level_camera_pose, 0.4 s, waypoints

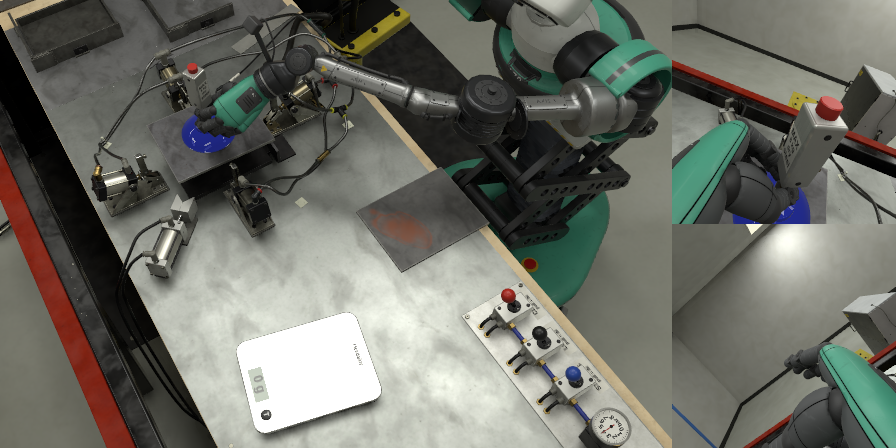R -6 761 1004, -4 12 -99, -98 -20 2, 96, tips 15 -12 123, 21 106 124, 4 106 125, -13 107 122, -28 104 102. L -280 1033 929, -71 60 37, 46 -1 89, 8, tips 14 -33 124, 17 -54 125, 3 -59 125, -13 -54 121, -28 -54 110. Camera 1200, -2 84 54, 100 3 0
R499690501496512401402480502096t500500500i500500500m500500500r500500500l500500500 L430758482429560537546499589008t500500500i500500500m500500500r500500500l500500500

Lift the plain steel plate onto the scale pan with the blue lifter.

L434744482429560537546499589000t505471488i502515494m501509496r501503499
